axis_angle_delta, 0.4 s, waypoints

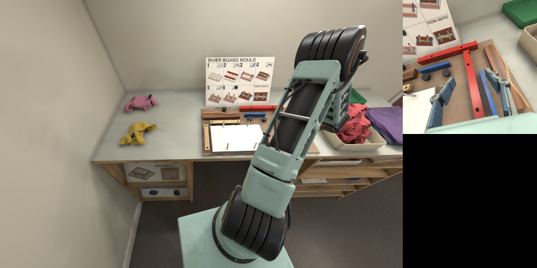R 442 -482 83, 69 -16 -71, -23 -97 -1, 85. Base. Camera -5 117 669, 62 -15 -77, -24 -97 0

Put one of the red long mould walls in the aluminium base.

position: 0.0 0.0 -0.8; rotation: -0.82 0.06 -0.56 0.6; gripper: 2.9
base: 0.0 0.0 0.0
